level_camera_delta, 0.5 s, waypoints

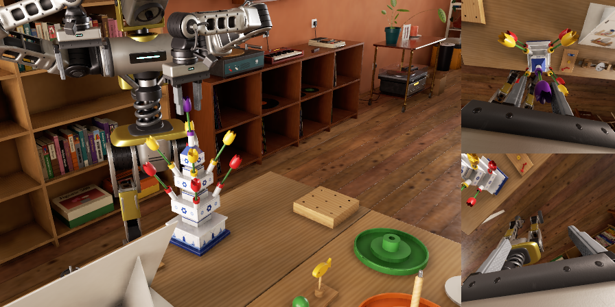R -420 269 1215, 0 100 0, -94 0 -33, 110. L -120 341 1087, 0 100 1, -79 0 -61, 44. Base. Camera 1505, -1 40 92, 100 3 0

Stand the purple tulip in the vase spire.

R500500500 L499474501499500500500 B500500500
